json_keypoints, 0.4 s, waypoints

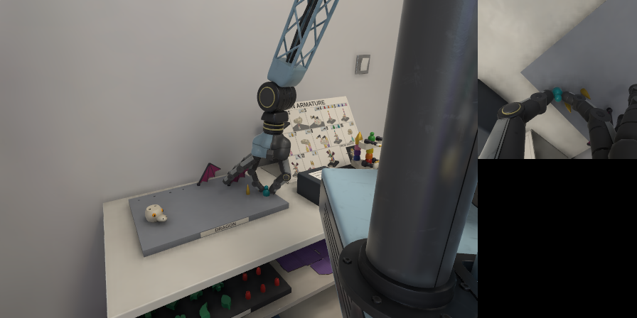R 514 345 50, 1 10 -99, 4 99 10, 14, tips 0 -19 176, 30 125 156, 0 18 179, -30 125 157. Camera -233 291 409, 93 17 -34, 17 -98 -4
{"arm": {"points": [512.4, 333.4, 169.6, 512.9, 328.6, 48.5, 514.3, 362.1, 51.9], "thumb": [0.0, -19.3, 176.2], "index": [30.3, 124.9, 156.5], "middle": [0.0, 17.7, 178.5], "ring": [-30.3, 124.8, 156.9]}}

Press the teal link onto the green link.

{"arm": {"points": [513.2, 332.3, 180.7, 514.0, 334.6, 60.3, 514.9, 354.4, 62.3], "thumb": [0.0, -13.4, 173.8], "index": [30.3, 118.6, 162.0], "middle": [0.0, 9.2, 175.1], "ring": [-30.3, 115.2, 165.0]}}
